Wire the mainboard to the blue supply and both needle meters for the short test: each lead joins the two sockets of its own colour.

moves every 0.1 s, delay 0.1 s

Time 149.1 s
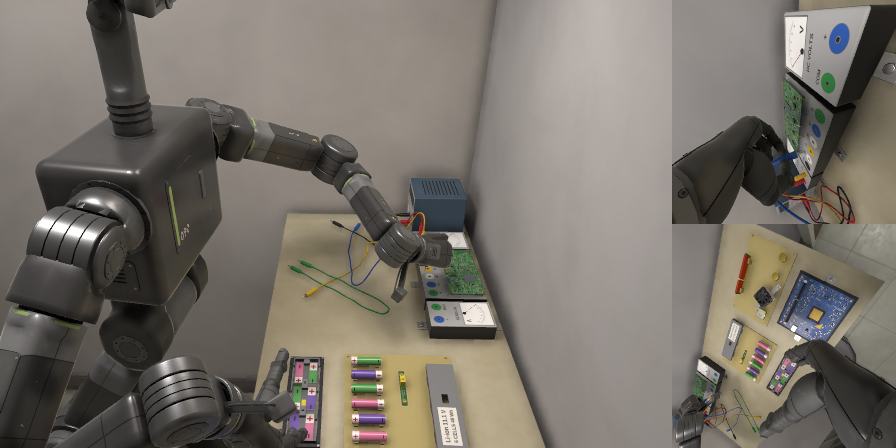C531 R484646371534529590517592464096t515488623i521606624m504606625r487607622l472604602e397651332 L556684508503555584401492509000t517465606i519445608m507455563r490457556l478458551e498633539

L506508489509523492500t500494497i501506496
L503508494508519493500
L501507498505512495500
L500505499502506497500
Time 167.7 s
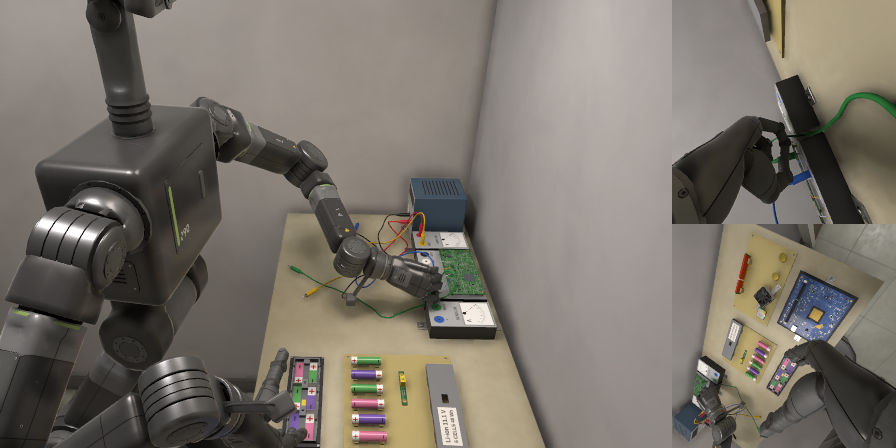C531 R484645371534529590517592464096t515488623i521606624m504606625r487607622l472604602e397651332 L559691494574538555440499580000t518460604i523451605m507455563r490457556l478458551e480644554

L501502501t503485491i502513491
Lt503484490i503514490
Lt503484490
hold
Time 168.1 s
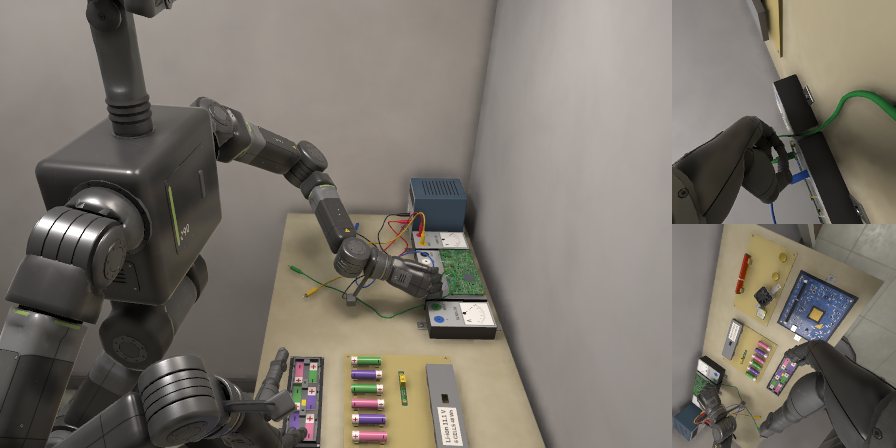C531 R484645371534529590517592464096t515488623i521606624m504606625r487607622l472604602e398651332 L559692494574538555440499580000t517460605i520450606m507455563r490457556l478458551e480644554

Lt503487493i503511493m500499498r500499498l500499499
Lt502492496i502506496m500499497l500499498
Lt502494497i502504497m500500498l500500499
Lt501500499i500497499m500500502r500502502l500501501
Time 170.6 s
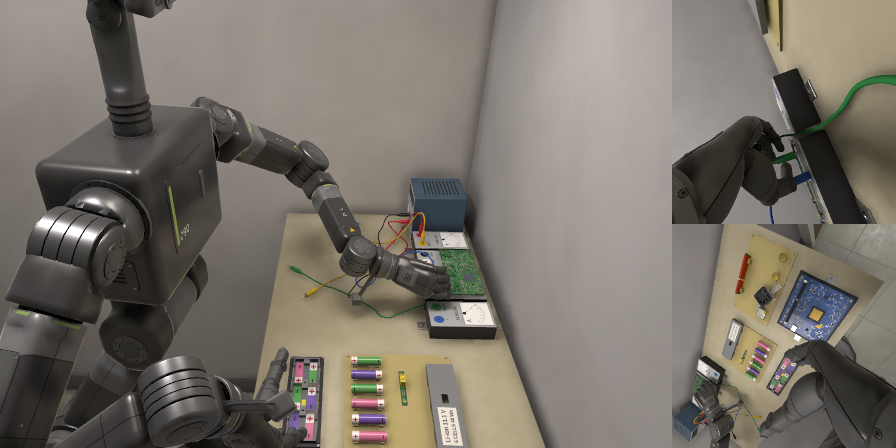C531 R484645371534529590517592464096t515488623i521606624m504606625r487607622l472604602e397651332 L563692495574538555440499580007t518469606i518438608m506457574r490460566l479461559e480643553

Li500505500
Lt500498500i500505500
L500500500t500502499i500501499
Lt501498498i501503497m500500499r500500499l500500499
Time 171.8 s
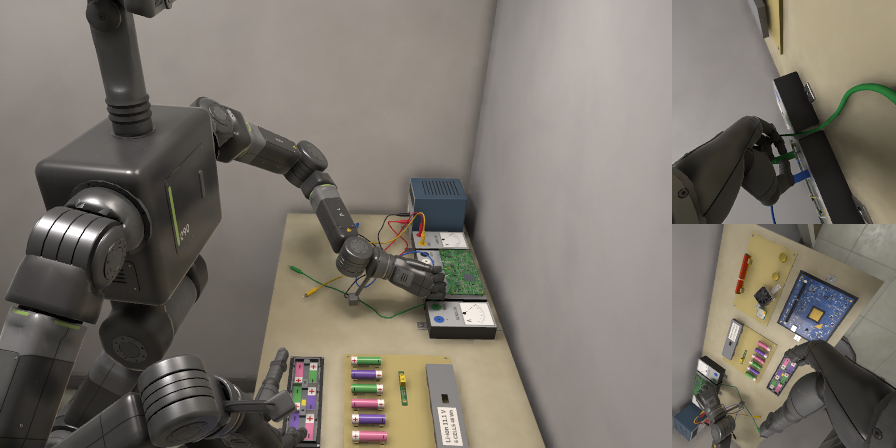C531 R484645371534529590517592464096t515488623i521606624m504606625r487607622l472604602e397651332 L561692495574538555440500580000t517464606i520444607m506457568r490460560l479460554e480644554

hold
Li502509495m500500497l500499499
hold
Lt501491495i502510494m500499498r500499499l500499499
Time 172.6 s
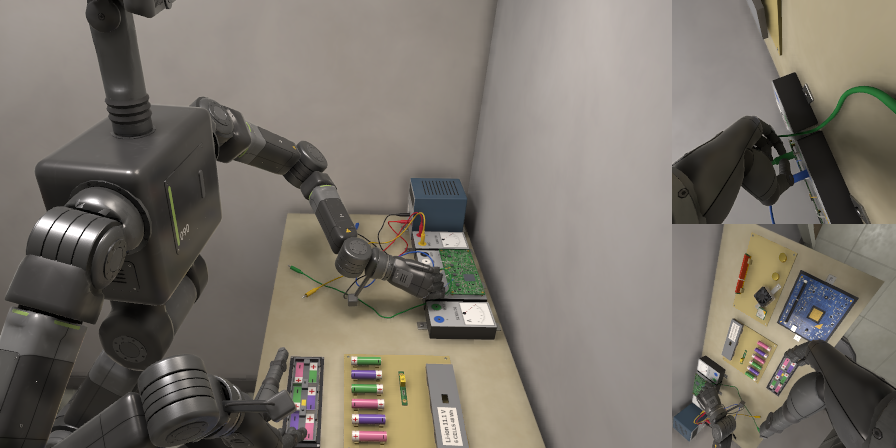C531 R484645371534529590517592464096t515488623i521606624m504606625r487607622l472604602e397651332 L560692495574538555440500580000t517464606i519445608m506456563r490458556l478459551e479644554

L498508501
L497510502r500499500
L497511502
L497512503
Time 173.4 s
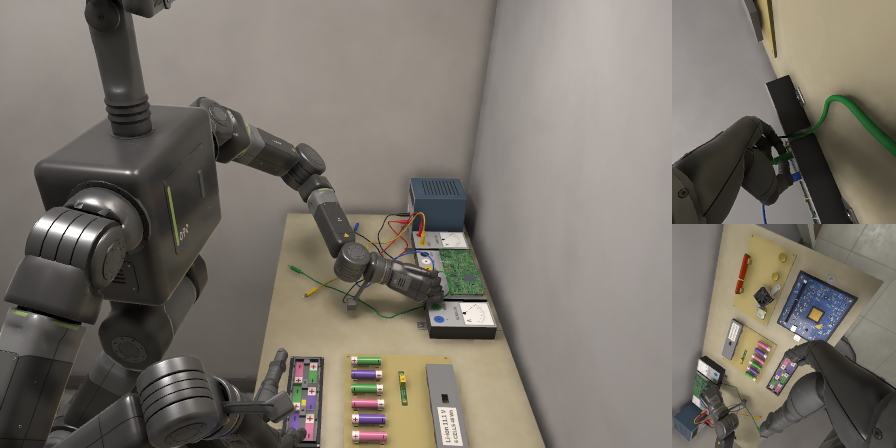C531 R484645371534529590517592464096t515488623i521606624m504606625r487607622l472604602e397651332 L560695495575537555440501580000t516463606i518444609m506455563r490457556l478458551e478645553

hold
hold
hold
hold
L500500501500500501500
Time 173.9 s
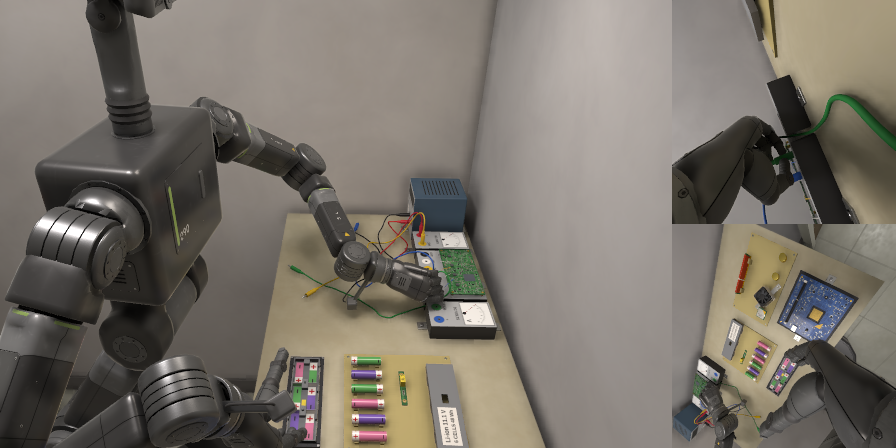C531 R484645371534529590517592464096t515488623i521606624m504606625r487607622l472604602e398651332 L560695495574538555440500580000t517464606i519444609m506455563r490457556l478458551e479645553

L500499501
L500498501t502487492i503514491
Lt501495498i501505498
L500498501t500501500i500499500
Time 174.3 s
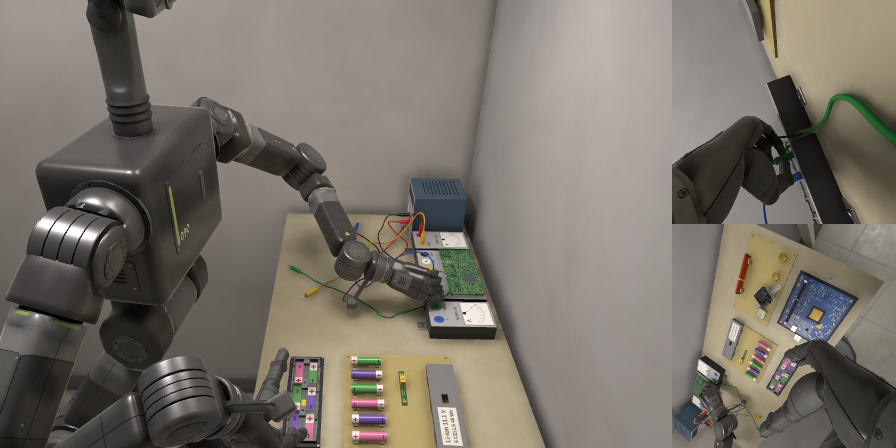C531 R484645371534529590517592464096t515488623i521606624m504606625r487607622l472604602e398651332 L560695495574538555440500580000t518464606i519444609m506455563r490457556l478458551e479645553

hold
Lt500502500i500498500
Lt500503501i500498500
Lt500506500i499493499m500501502r500501501l500501501
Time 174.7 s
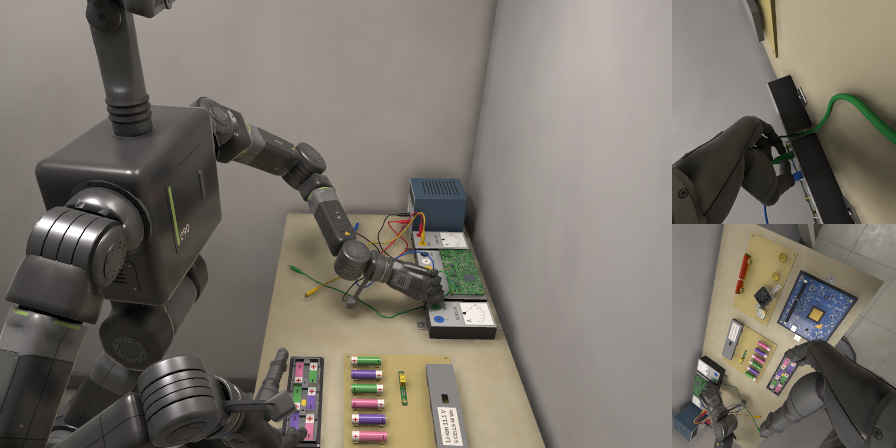C531 R484645371534529590517592464096t515488623i521606624m504606625r487607622l472604602e398651332 L560694495574538555440500580002t518465606i518442609m506455563r490457556l478458551e479645554

Lt500506501i499492499m500501505r500500503
Lt500502500i499495499m500502507r500502506l501502505
Li500499500m500501507r500501504l501501504
Li500501500m500500506r500503504l501502504
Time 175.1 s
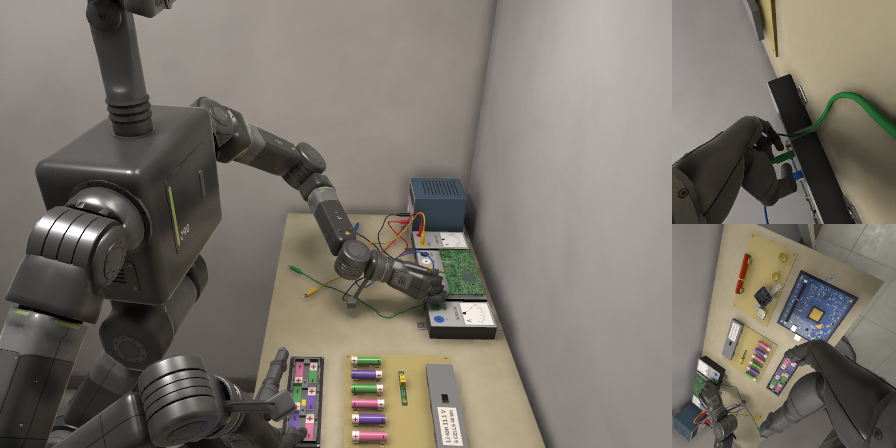C531 R484645372534529590517592464096t515488623i521606624m504606625r487607622l472604602e398651332 L560694495574538555440500580010t518470607i517435608m506457569r490459561l478460554e479645554

L499499499r500502503l500500504
L497499498r500501503
L493497496501500501500m500500501l500500502
L489494495r500499502
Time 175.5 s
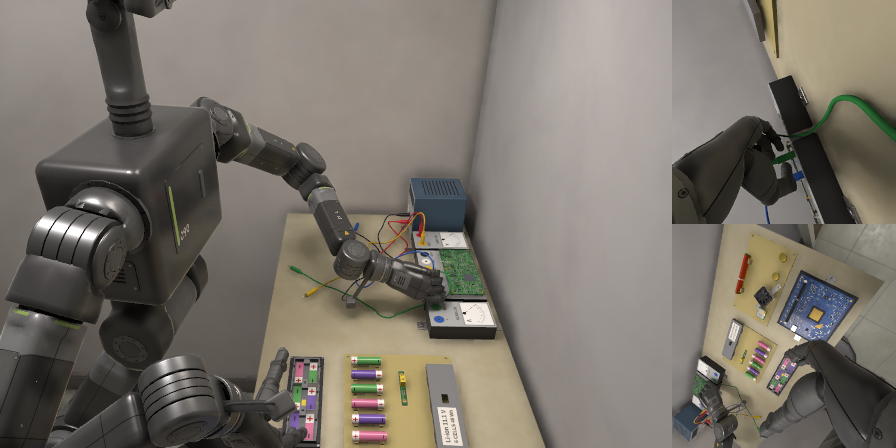C531 R484645371534529590517592464096t515488623i521606624m504606625r487607622l472604602e398651332 L559694494574538555440500580009t518470607i518435608m506456573r490461564l478461559e479645554

L483489497501502504500
L478487501500505507500
L471486506499509513500
L466488510498512518500
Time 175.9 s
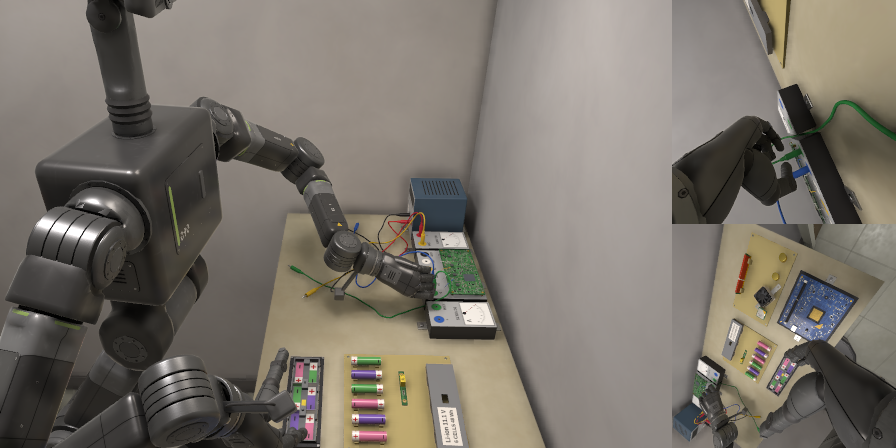C531 R484645371534529590517592464096t515488623i521606624m504606625r487607622l472604602e398651332 L553691493574541554443496582009t518470607i518435608m506457574r490460566l478461559e477643557

L462492515498514522500
L461496518498515524500
L460500520498516526500
L459502521498516526500
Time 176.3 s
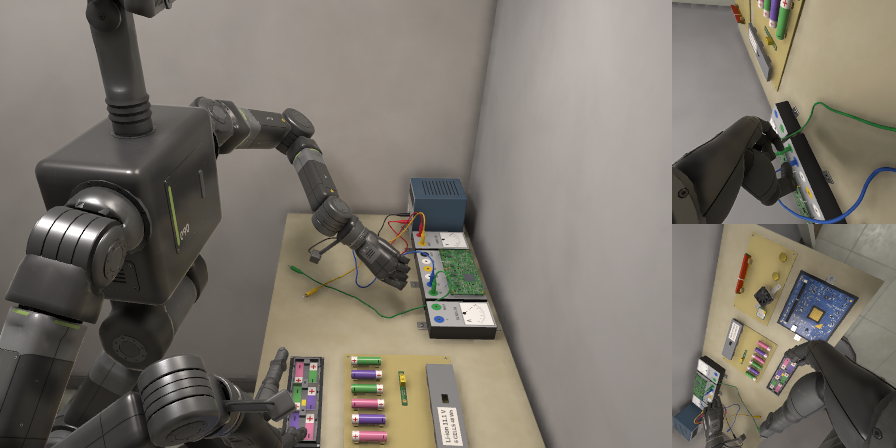C531 R484645372534529590517592464096t515488623i521606624m504606625r487607622l472604602e398651332 L539688498568561540461484591009t518470607i518435608m506457574r490460566l478461559e471628570

L460503522498515525500
L461503522498514525500
L462503521497514524500
L463504520497514524500
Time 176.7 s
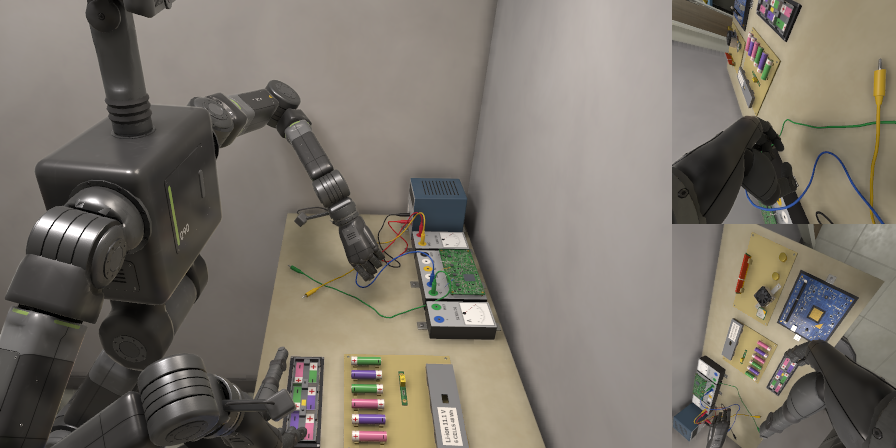C531 R484645372534529590517592464096t515488623i521606624m504606625r487607622l472604602e397651332 L520690507548584525491477597009t518470607i518435608m506457574r490460566l478461559e462613579

L463505520497514524500
L462506521497515525500
L461506521497516526500
L461507521498516526500
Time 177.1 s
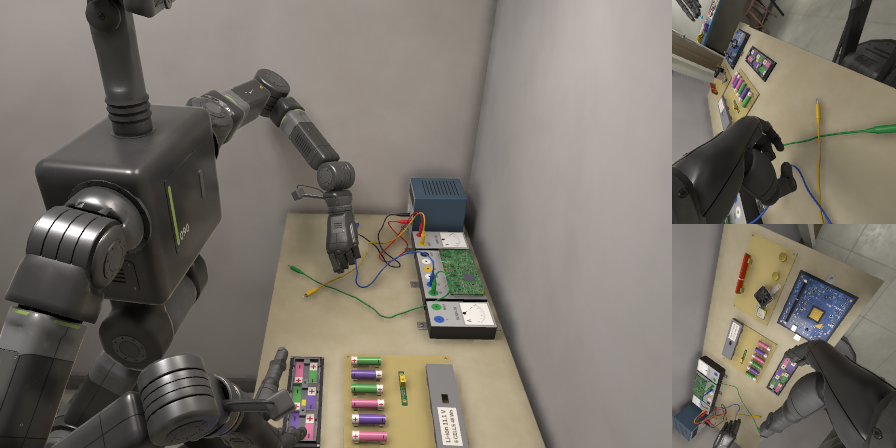C531 R484645372534529590517592464096t515488623i521606624m504606625r487607622l472604602e397651332 L503693515522596514517482597009t518470607i518435608m506457574r490460566l478461559e456607582

L462509520499516526500
L464511519500517526500
L467514517503517526500
L472516515505517524500e525517489
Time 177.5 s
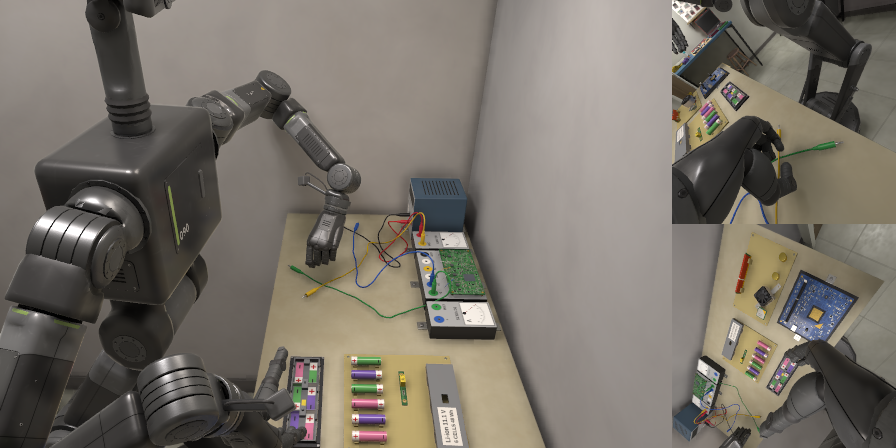C531 R484645372534529589517592464096t515488623i521606624m504606625r487607622l472604602e397651332 L487696522491599512543493590009t518470607i518435608m506457574r490460566l478461559e456608582

L479516512506516521500e528516487
L486514509507514517500e526517486
L492511505505509511500e518514489
L496508502503505506500
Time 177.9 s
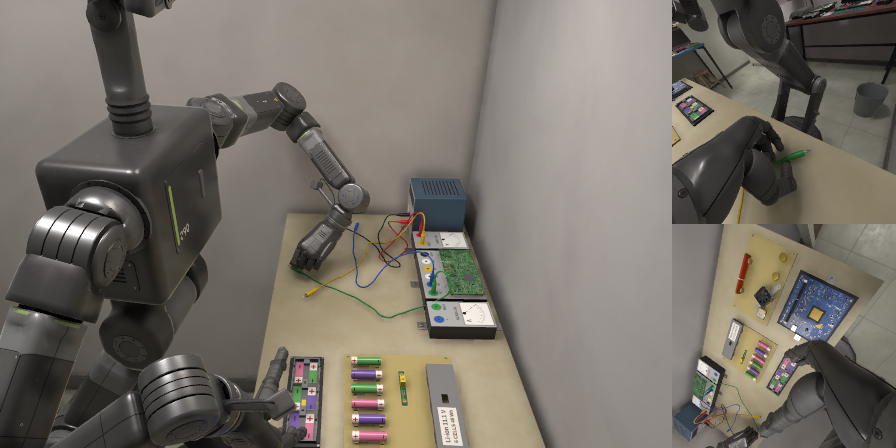C531 R484645372534529589517592464096t515488623i521606624m504606625r487607622l472604602e397651332 L479702527471593522559500580009t518470607i518435608m506457574r490460566l478461559e466614577

hold
L500501500
hold
hold
hold
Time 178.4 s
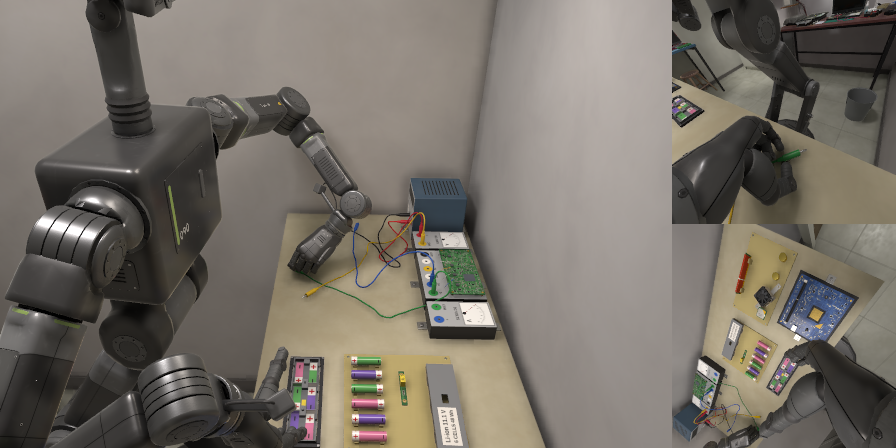C531 R484645372534529590517592464096t515488623i521606624m504606625r487607622l472604602e397651332 L478704528467591526563501578009t518470607i518435608m506457574r490460566l478461559e468616575

hold
hold
L501499499
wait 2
L498501499500501500500
L495504498500502499500
L493505498
L494506498500502499500
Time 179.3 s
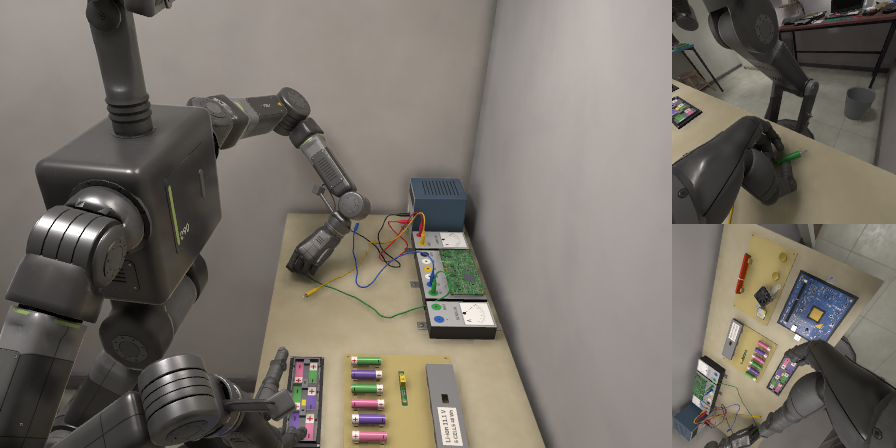C531 R484645372534529590517592464096t515488623i521606624m504606625r487607622l472604602e397651332 L476705527469591526564500577009t518470607i518435608m506457574r490460566l478461559e468616575

L496506499
L498507500
L500507501
L500506501
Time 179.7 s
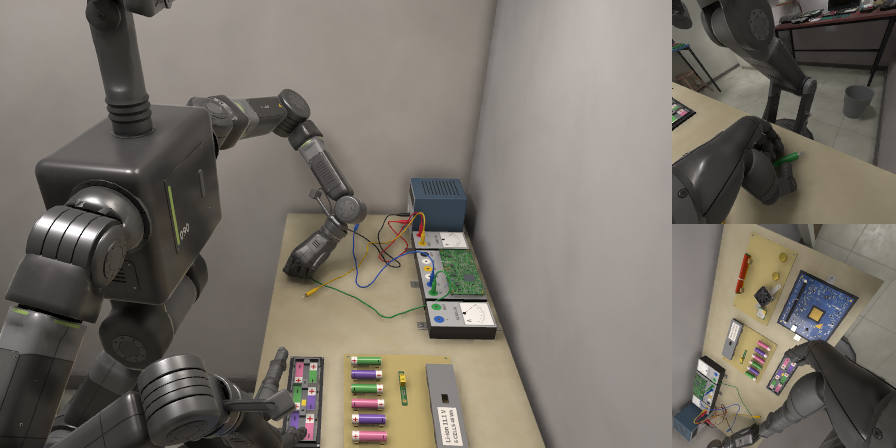C531 R484645372534529590517592464096t515488623i521606624m504606625r487607622l472604602e397651332 L475707527469591526565500576009t518470607i518435608m506457574r490460566l478461559e468617575

hold
hold
hold
L500500500t500495500i501505500
hold
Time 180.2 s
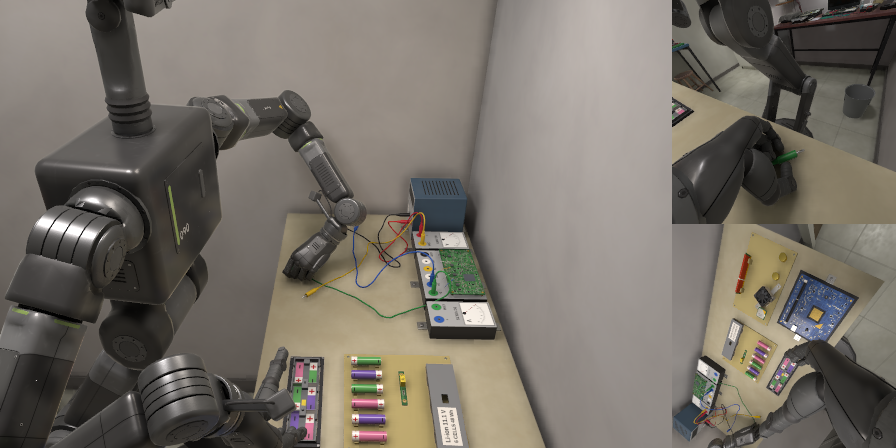C531 R484645372534529590517592464096t515488623i521606624m504606625r487607622l472604602e397651332 L475709527469591526565500576009t518470607i518435608m506457574r490460566l478461559e469618575

Li501505500
Li500505500
Li500505500
Li500503500
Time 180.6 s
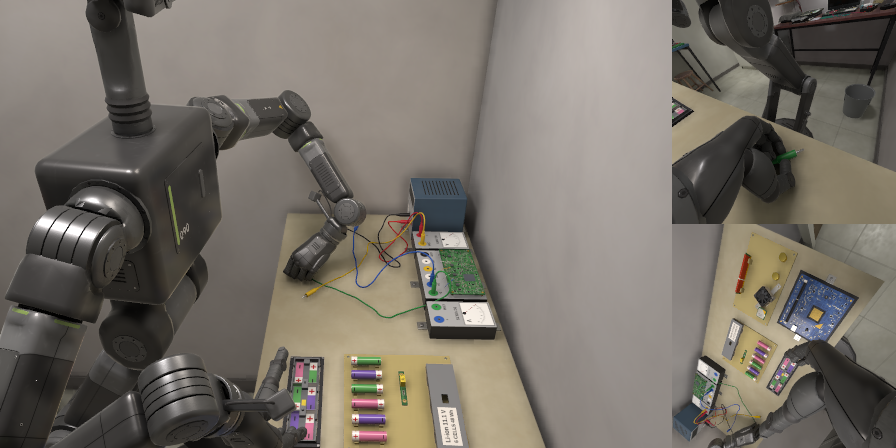C531 R484645372534529590517592464096t515488623i521606624m504606625r487607622l472604602e397651332 L475709527469591526565500576000t518465607i518442608m506457574r490460566l478461559e469618575

L501500500t500500498i500503498r500500499
Lt500495496i501505496m500500497r500500497l501499498
Lt501492495i502508495
Lt501493496m500500497r500500497l501499497
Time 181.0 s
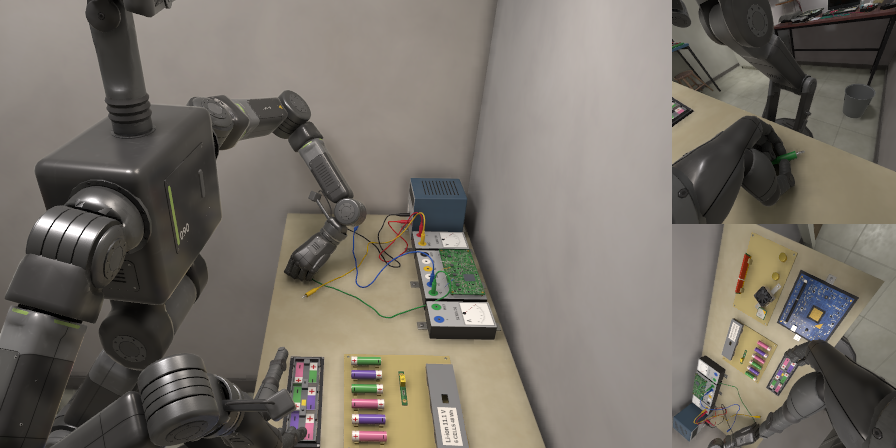C531 R484645372534529590517592464096t515488623i521606624m504606625r487607622l472604602e397651332 L475709527470591526565500576000t517465605i519444607m506457572r490460564l479461558e469618575

Lt501492496i502509496m500500497r500500497
Li501509496m500500497l500500498
Lt500493497i500508496m500500497r500500497l500500498
Lt500496498i500505497m500500497l500500498
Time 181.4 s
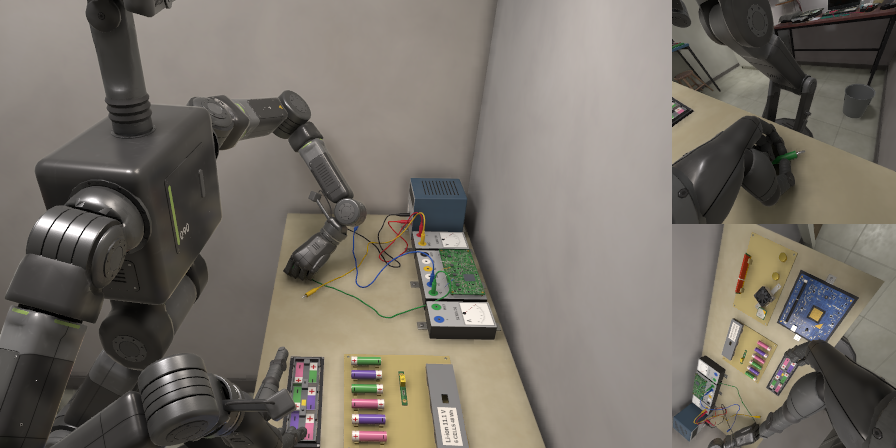C531 R484645372534529590517592464096t515488623i521606624m504606625r487607622l472604602e397651332 L475709527469591526565500576000t518465606i519444608m506457568r490460561l479460555e469618575

Lt500497499i501504498m500500497r500499497l500499498
Lm500500497l500499498
L500496498m500499498r500499498
L501491496500499500500r500499499l500499499
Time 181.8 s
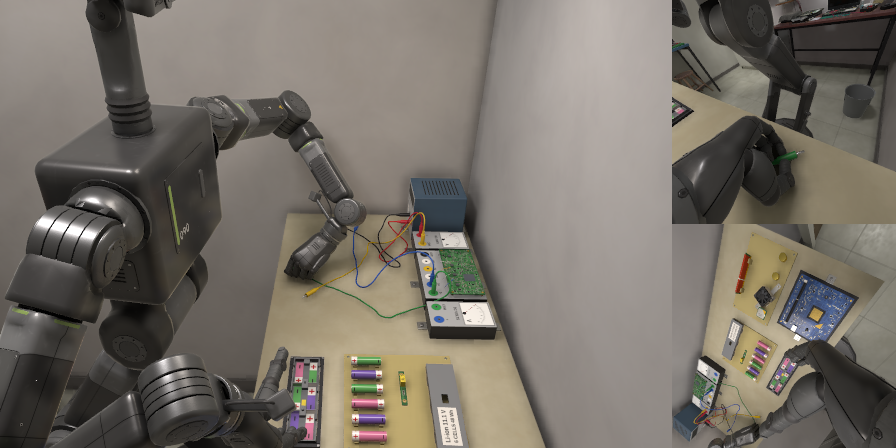C531 R484645372534529590517592464096t515488623i521606624m504606625r487607622l472604602e397651332 L475709527469591526565500576000t518465606i519445608m506456565r490459558l478459552e469618575

L502485488498497498500
L503481479496495495500t501495498i501505497m500499499r500499499l500499499
L504481466494493492500
L505485458493491490500r499499499
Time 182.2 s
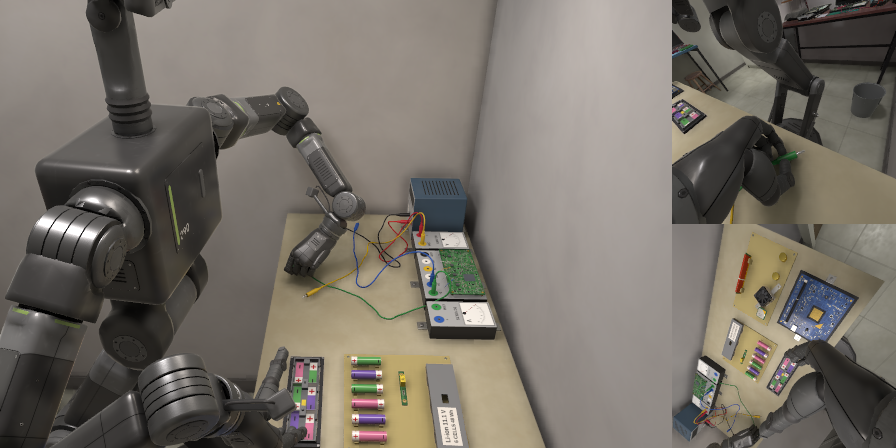C531 R484645372534529590517592464096t515488623i521606624m504606625r487607622l472604602e397651332 L475703521472594522562500579000t518465606i519445608m506455564r490458557l478458551e467616576

L506489451492489488500
L506491449492488487500t500494498i501506497
L507491450492487486500t500493497i501507496
L507490454492487486500t500492497i501508496e503500499
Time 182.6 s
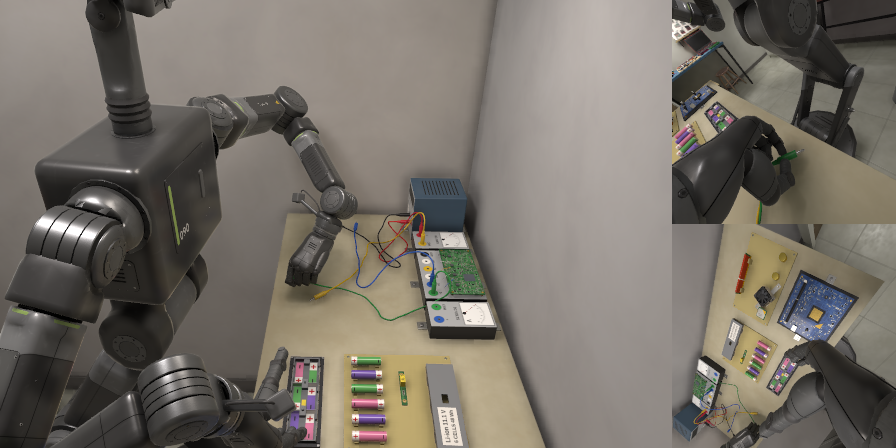C531 R484645372534529590517592464096t515488623i521606624m504606625r487607622l472604602e397651332 L478699502486599509549499587000t518465606i519445608m506455563r490457556l478458551e467616576

L512487464492487484500t501491496i502509495
L519484473492486483500
L530483484493485481500t501491495i501510494
L538485491494485481500
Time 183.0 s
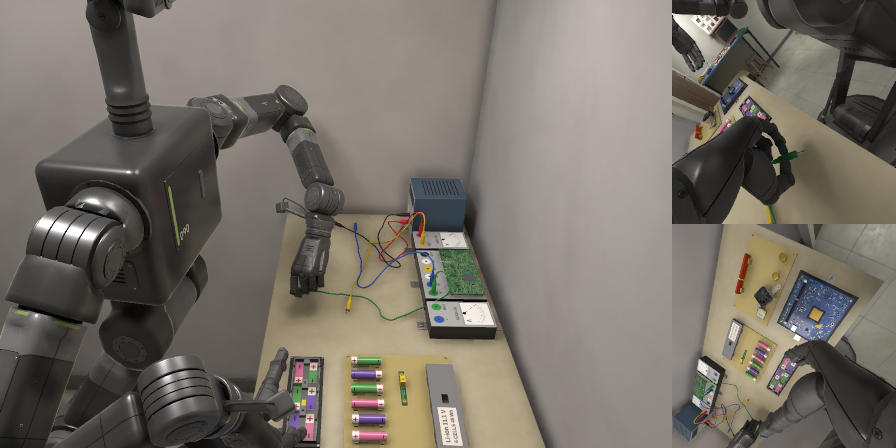C531 R484645372534529590517592464096t515488623i521606624m504606625r487607622l472604602e398651332 L484694488507600498532499595000t518464607i521445609m506455563r489457556l478458551e467615576

L548489495495484480500t501492496i500508495m500500499
L554492496496484480500t501491496i502509495
L557494496498485480500t501492496i502508495
L557494495499485479500t501491496i502509495
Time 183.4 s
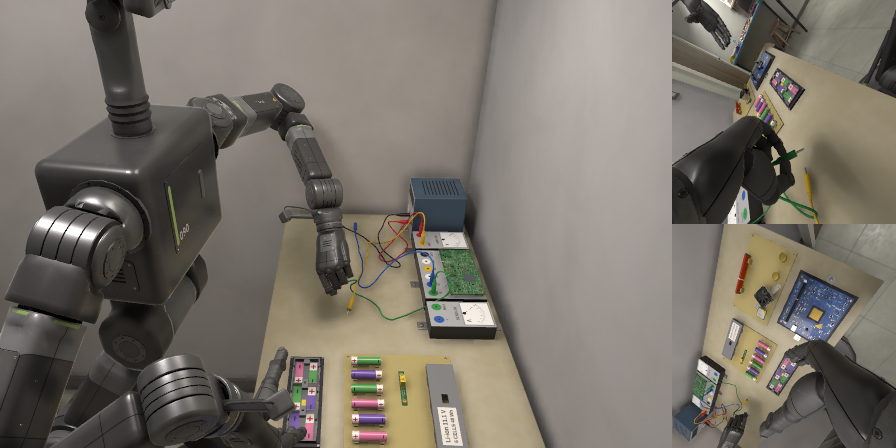C531 R484645372534529590517592464096t515488623i521606624m504606625r487607622l472604602e398651332 L501690486531595496514500599000t518464606i519445608m506455562r489457556l478458551e465615577

L557494495500484479500t501491495i502510494
L557494495501484479500
L557494495502484479500
L557495495503484480500
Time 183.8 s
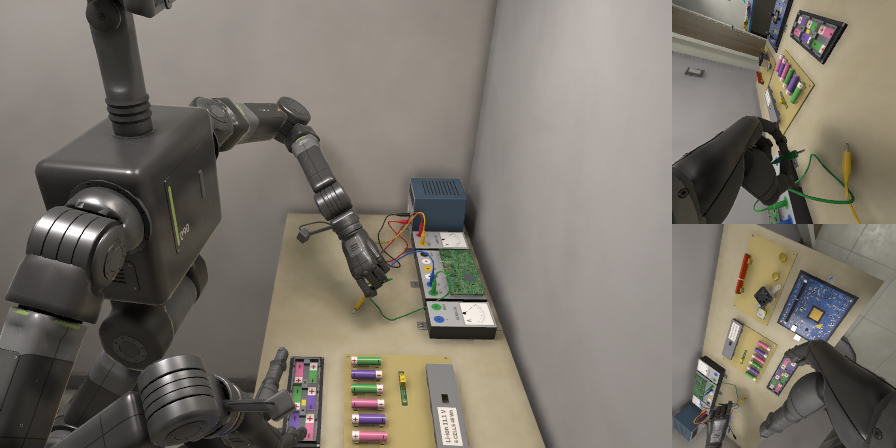C531 R484645372534529589517592464096t515488623i521606624m504606625r487607622l472604602e398651332 L527687483558581506490500600000t518465606i523445608m506455562r489457556l478458551e469622574

L558497495505484480500e517534475
L556498496506484480500e518534470
L550502496507484480500
L541505497508485481500
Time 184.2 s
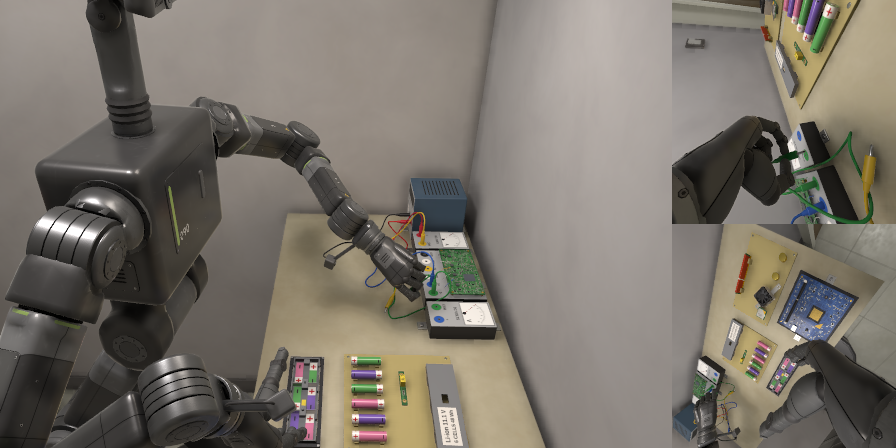C531 R484645372534529589517592464096t515488623i521606624m504606625r487607622l472604602e398651332 L549685482574563524470500595000t518465607i523445608m506455562r489457556l478458551e475635564

L529508497508486483500
L518508499507488486500
L508507500505492491500
L503504500503496495500t502492496i497509494
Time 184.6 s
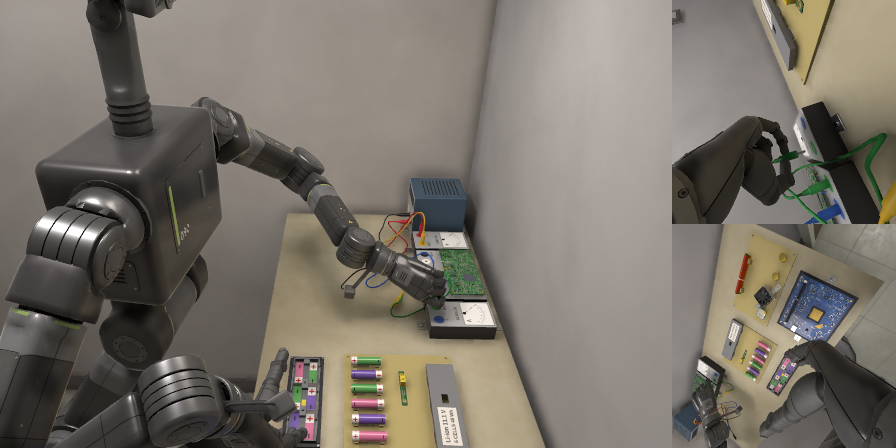C531 R484645371534529590517592464096t515488623i521606624m504606625r487607622l472604602e397651332 L560686481579545540455500589000t518465607i523445608m506455562r489457556l478458551e477647552

L501502500t502495498i497506496r500499499
Lt502496498i499504497
Lm500500501
Lr500500501
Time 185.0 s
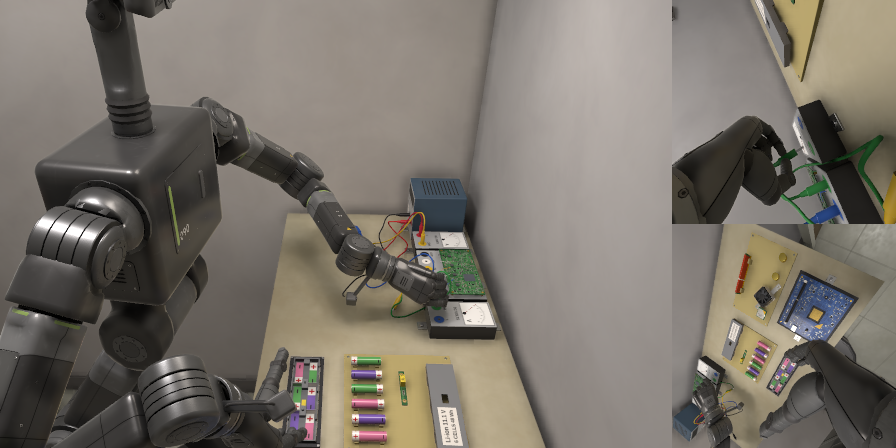C531 R484645371534529590517592464096t515488623i521606624m504606625r487607622l472604602e397651332 L560688481580541544452499588000t519465607i519445608m506455562r490457556l478458551e477650550

Lt500496498
hold
hold
L499500501
hold
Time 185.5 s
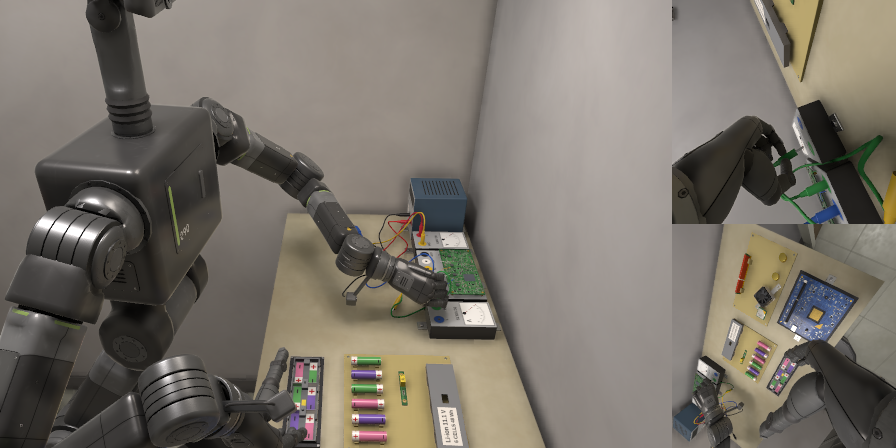C531 R484645371534529590517592464096t515488623i521606624m504606625r487607622l472604602e397651332 L560688481580541544452499588000t519465606i519445608m506455563r490457557l478458551e477650550

L500500502
hold
hold
hold
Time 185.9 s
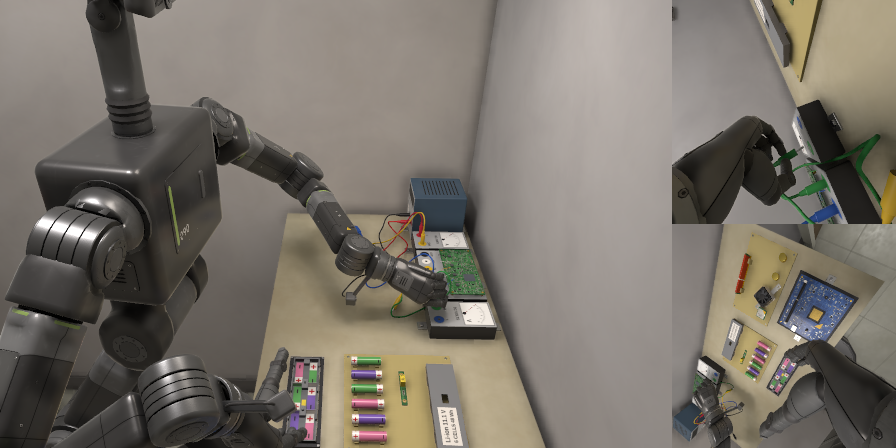C531 R484645371534529590517592464096t515488623i521606624m504606625r487607622l472604602e397651332 L560688482580541544452499588000t519465606i519445608m506455563r490457557l478458551e477650550

L501500501501500499500
L502502502502500498500
L502503502503500497500
L501504502503500497500
L500504501
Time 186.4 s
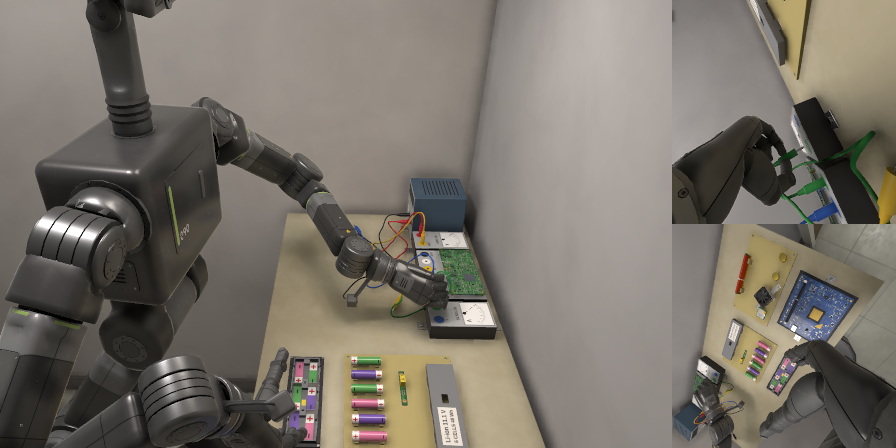C531 R484645371534529590517592464096t515488623i521606624m504606625r487607622l472604602e397651332 L561688482581538545452498588000t519465606i519445608m506455563r490457557l478458551e477650550

L500504501501500499500
L501504500
L500504500
L499503499
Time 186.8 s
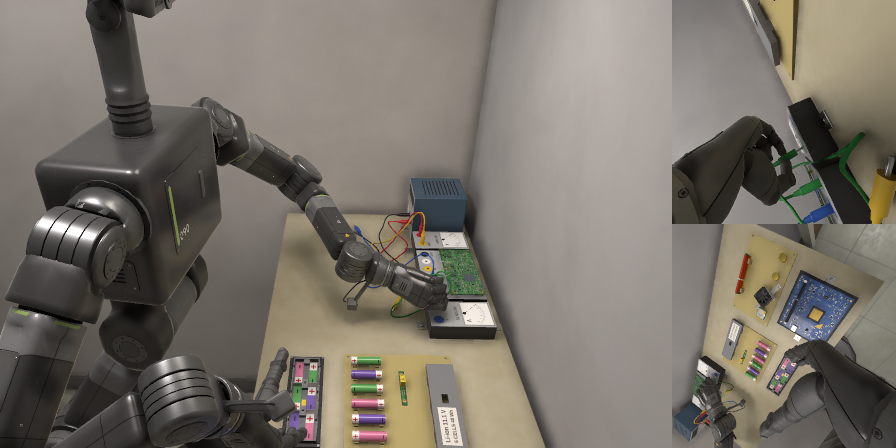C531 R484645371534529590517592464096t515488623i521606624m504606625r487607622l472604602e397651332 L561690482581535546452498587000t519465606i519445608m506455563r490457557l478458551e476652549

L498502499
L498502498
L498502498
L498502498t500495498i501505497
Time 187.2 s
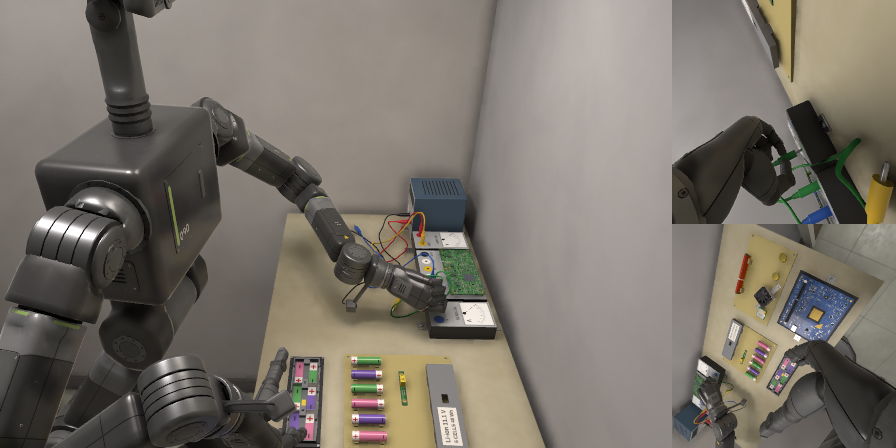C531 R484645371534529590517592464096t515488623i521606624m504606625r487607622l472604602e397651332 L560691482582535546452498587000t519465606i519445608m506455563r490457557l478458551e476652549

Lt500494497i501506496r500500499
Lt500493497i501507496
Lt501492497i501508495
Lt502491496i502509494
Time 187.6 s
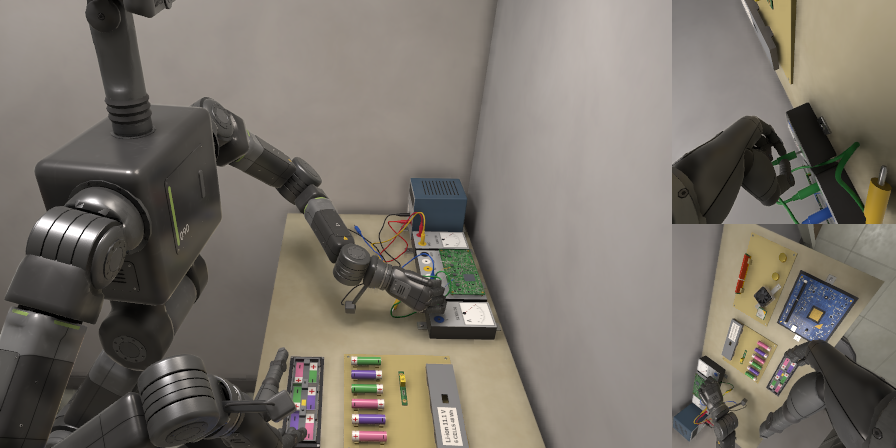C531 R484645371534529590517592464096t515488623i521606624m504606625r487607622l472604602e397651332 L560691481582535546452498587000t518465606i519445608m506455563r490457556l478458551e476653548

L500502501t502486493i503513491
L500504501t503483490i504516488
L500506501t503482490i504517488
L500507501
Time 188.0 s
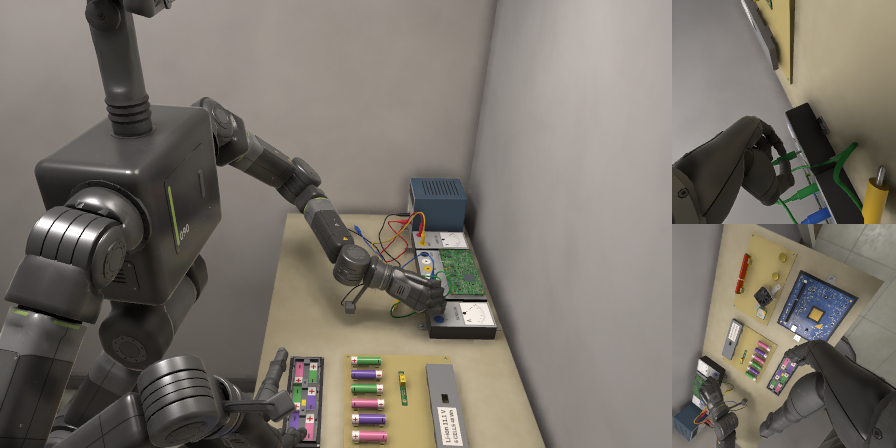C531 R484645371534529590517592464096t515488623i521606624m504606625r487607622l472604602e397651332 L560691481582535546452498587000t518465606i519445608m506455563r490457556l478458551e476653548

L500506501
L499507502
L499509502
L498510502
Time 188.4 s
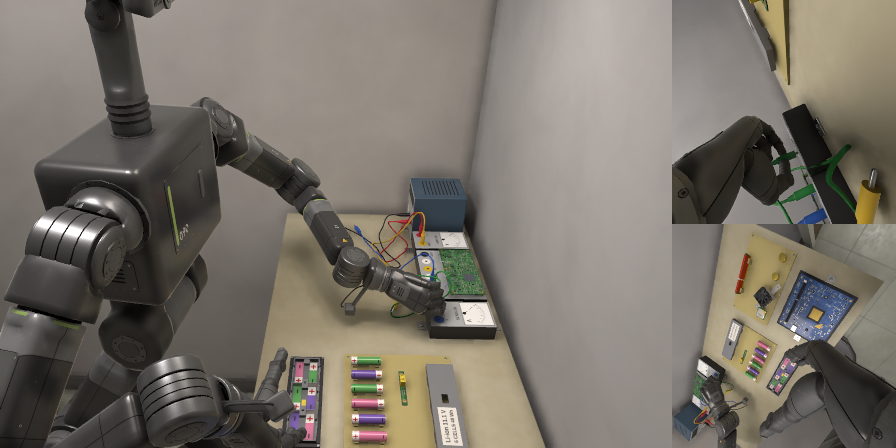C531 R484645371534529590517592464096t515488623i521606624m504606625r487607622l472604602e397651332 L559693481582535546452498588000t517464606i519444608m506455563r490457556l478458551e475653548

L498511502
L498512503
L498511503
L497511503
